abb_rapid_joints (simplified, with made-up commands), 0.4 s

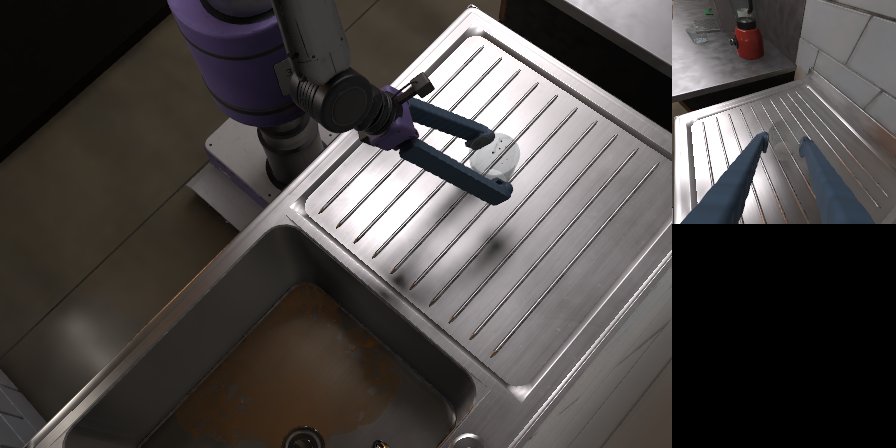R joints 23 26 135 76 36 32, 606 12 372, 34 48 -81, 82 -57 0, 81. Torso joints 205. Camera 906 -514 1542, -33 21 -92, 72 68 -10
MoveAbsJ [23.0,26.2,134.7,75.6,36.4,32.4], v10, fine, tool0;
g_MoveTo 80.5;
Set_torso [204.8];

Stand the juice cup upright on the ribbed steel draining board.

MoveAbsJ [23.0,26.3,134.9,75.9,36.2,32.0], v10, fine, tool0;
g_MoveTo 76.5;
